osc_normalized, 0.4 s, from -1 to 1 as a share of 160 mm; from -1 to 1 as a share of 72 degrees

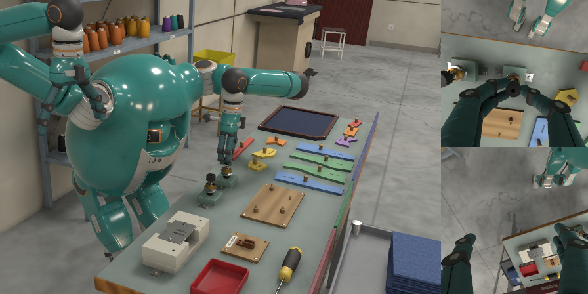R 285 -419 1127, 0 0 -100, 0 100 0, 126, tips 0 -75 146, 12 74 147, -12 74 147. L 377 30 932, 0 -1 -100, -38 92 -1, 16, tips 0 17 145, 12 -16 146, -12 -16 146. Base. Camera 1158 -962 1495, -58 71 -39, 76 65 6

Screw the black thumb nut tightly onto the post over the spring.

[0.000, 0.000, 0.000, 0.000, 0.000, 0.000, -1.00, 0.000, 0.000, 0.000, 0.000, 0.000, 0.000, 0.000, 0.000, 0.000, -0.001, 0.003, -0.001, 0.002, 0.001, -0.065, 0.70, 0.000, 0.102, 0.037, 0.000, -0.078, 0.022, 0.000, -0.078, 0.022, 0.000, 0.000, 0.000]
